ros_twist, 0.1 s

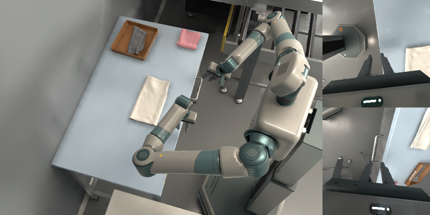R 460 -326 902, 45 -10 -89, 88 20 42, 32. L 446 50 946, 0 0 -100, 99 17 0, 32. Base. Camera 142 761 2609, 24 -41 -88, -89 -45 -4

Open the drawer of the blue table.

right_twist: {linear: {x: 0.034, y: 0.023, z: -0.153}, angular: {x: -0.39, y: -0.04, z: -0.10}}
right_gripper: {position: 0.032}
left_twist: {linear: {x: 0.000, y: 0.000, z: 0.000}, angular: {x: 0.00, y: 0.00, z: 0.00}}
left_gripper: {position: 0.032}
cmd_vel: {linear: {x: 0.000, y: 0.000}, angular: {z: 0.00}}
